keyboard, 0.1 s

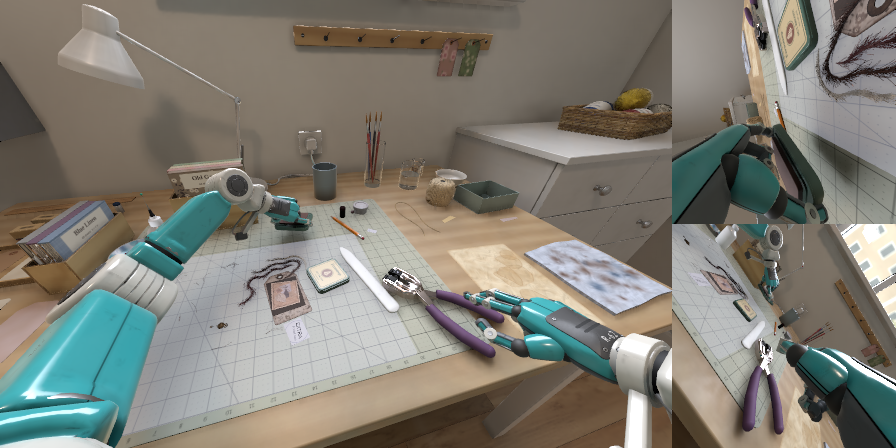R 181 242 135, -13 94 32, -36 -34 87, 16, tips 37 54 56, 15 84 75, 3 75 82, -5 21 46, -12 22 48. L -99 277 424, 3 79 62, -100 -2 7, 48, tips 10 7 80, 10 -72 78, 4 -30 41, -7 -28 37, -14 -28 33. Camera 330, 0 55 84, 100 0 0

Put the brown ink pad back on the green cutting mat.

L> a7 f1 w14 q4 x15
